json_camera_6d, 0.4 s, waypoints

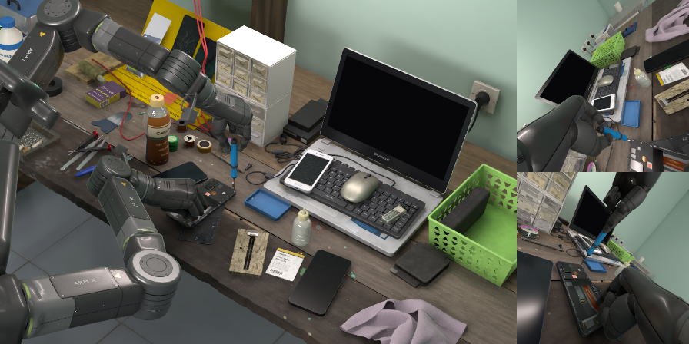R -138 90 1849, 34 64 69, 93 -35 -13, 0, tips 21 44 80, 18 47 124, 6 44 75, -10 40 66, -22 39 60. L -50 -56 1842, 2 70 71, -100 5 -3, 3, tips 17 -33 124, 17 -57 125, 7 -45 62, -10 -43 56, -22 -42 51. Camera 1264, 7 -77 -63
{"right": {"position": [-0.138, 0.090, 1.849], "rotation": [-0.159, -0.687, 0.709, 0.929, -0.348, -0.129], "gripper": 0.000, "thumb": [0.021, 0.044, 0.080], "index": [0.018, 0.047, 0.124], "middle": [0.006, 0.044, 0.075], "ring": [-0.010, 0.040, 0.066], "little": [-0.022, 0.039, 0.060]}, "left": {"position": [-0.050, -0.056, 1.842], "rotation": [0.058, 0.713, -0.699, -0.998, 0.053, -0.029], "gripper": 0.003, "thumb": [0.017, -0.033, 0.124], "index": [0.017, -0.057, 0.125], "middle": [0.007, -0.045, 0.062], "ring": [-0.010, -0.043, 0.056], "little": [-0.022, -0.042, 0.051]}}

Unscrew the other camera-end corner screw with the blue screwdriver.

{"right": {"position": [-0.139, 0.090, 1.849], "rotation": [-0.158, -0.687, 0.710, 0.928, -0.349, -0.130], "gripper": 0.001, "thumb": [0.021, 0.044, 0.080], "index": [0.017, 0.047, 0.124], "middle": [0.006, 0.044, 0.075], "ring": [-0.010, 0.040, 0.066], "little": [-0.022, 0.039, 0.060]}, "left": {"position": [-0.052, -0.059, 1.843], "rotation": [-0.546, 0.571, -0.613, -0.836, -0.320, 0.446], "gripper": 0.000, "thumb": [0.017, -0.048, 0.120], "index": [0.018, -0.044, 0.120], "middle": [0.006, -0.045, 0.063], "ring": [-0.011, -0.044, 0.055], "little": [-0.021, -0.041, 0.051]}}
